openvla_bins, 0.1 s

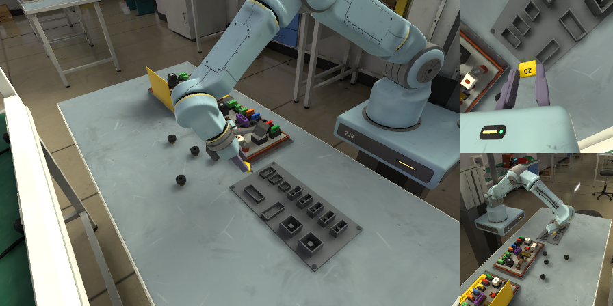R 32 30 650, 52 65 56, 3 64 -77, 28. Base. Camera 533, -6 -76 -65

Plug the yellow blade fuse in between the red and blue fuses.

131 118 137 122 99 119 0 128 128 128
